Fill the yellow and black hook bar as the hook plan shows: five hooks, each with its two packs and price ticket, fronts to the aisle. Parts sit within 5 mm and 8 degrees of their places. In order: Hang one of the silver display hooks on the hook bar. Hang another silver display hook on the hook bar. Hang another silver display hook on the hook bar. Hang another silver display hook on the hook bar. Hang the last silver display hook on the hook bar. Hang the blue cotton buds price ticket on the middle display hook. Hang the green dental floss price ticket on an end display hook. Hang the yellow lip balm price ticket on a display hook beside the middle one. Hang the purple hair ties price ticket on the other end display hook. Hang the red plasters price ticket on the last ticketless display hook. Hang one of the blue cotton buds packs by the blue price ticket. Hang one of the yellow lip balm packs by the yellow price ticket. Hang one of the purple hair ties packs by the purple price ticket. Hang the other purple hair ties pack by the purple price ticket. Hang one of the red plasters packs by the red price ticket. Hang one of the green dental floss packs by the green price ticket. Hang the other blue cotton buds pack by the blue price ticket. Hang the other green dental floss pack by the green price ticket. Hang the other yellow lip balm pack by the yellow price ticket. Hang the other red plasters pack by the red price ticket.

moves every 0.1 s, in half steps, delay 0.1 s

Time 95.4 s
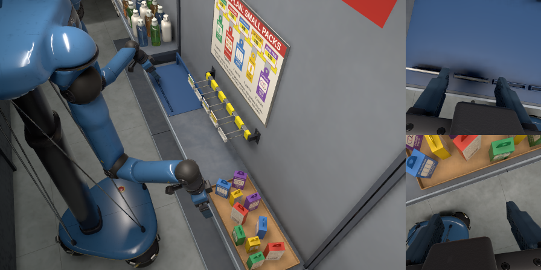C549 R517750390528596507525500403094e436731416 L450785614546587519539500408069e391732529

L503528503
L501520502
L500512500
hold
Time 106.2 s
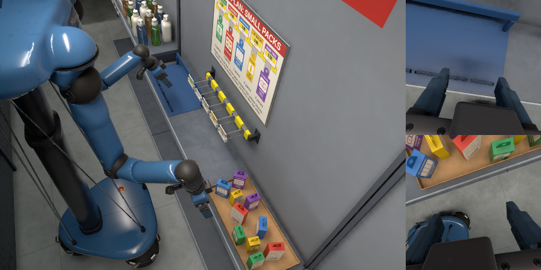C549 R517750390528596507525500403094e436731416 L469761573547586519539500408069e379731515

L457532591
L458530593
L458530593
L457530591
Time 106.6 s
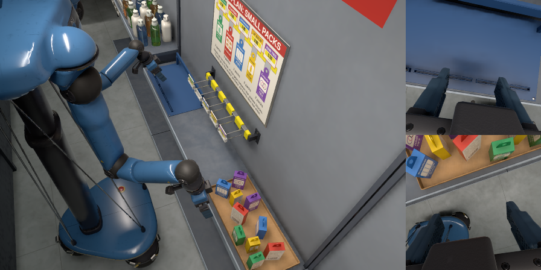C549 R517750390528596507525500403094e436731416 L460768593547586520539500408069e385732518

L457530591
L457530591
L457530591
L457530591
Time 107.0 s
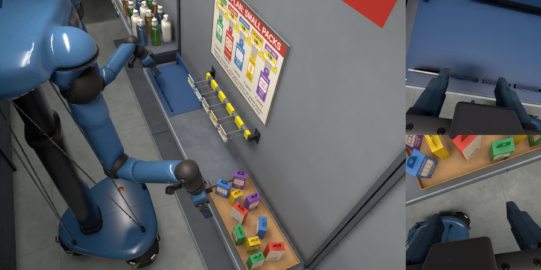C549 R517750390528596507525500403094e436731416 L450775614547586520539500408069e391732529

L464524575499500503500
L474518554
L486510529
L494502511
